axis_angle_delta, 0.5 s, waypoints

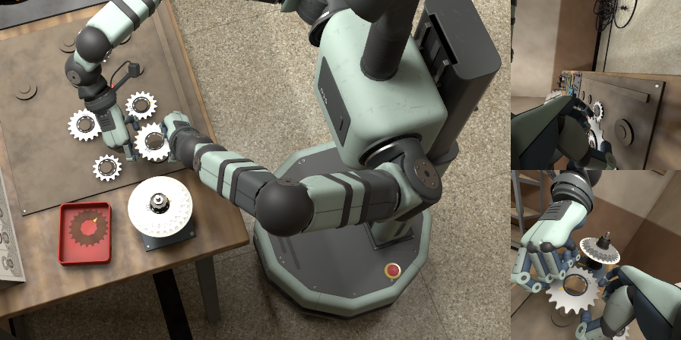R 506 -107 937, -43 10 -90, 25 97 -1, 31, tips 13 10 91, 13 69 91, 5 37 63, -8 34 56. L 444 -89 936, 41 -11 -90, 27 96 0, 31, tips 13 -9 91, 13 -69 92, 5 -37 62, -8 -34 56. Base. Camera 506 592 2453, -13 -35 -93, -95 31 1

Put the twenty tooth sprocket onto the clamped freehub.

right position: 0.0 1.3 4.1; rotation: 0.03 -0.02 -1.00 8.3; gripper: 2.9; thumb: 0.1 0.0 -0.1; index: 0.0 -0.2 0.0; middle: 0.0 0.0 0.0; ring: 0.0 0.0 0.0
left position: 0.7 2.0 4.2; rotation: -0.06 0.01 -1.00 8.5; gripper: 2.8; thumb: -0.2 -0.1 -0.1; index: -0.1 0.2 0.0; middle: 0.0 0.0 0.0; ring: 0.0 0.1 0.0
base: 0.0 0.0 0.0
